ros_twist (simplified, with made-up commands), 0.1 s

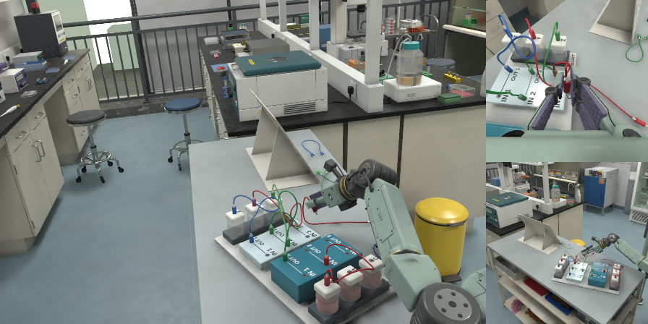R 648 -408 128, 41 -70 -59, -86 -50 0, 11. Base. Camera 938 646 750, -9 -91 -41, -99 13 -8

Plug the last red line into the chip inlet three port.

twist: {linear: {x: 0.082, y: 0.039, z: -0.076}, angular: {x: -0.16, y: -0.10, z: -0.01}}
gripper: {position: 0.008}
cmd_vel: {linear: {x: 0.000, y: 0.000}, angular: {z: 0.00}}
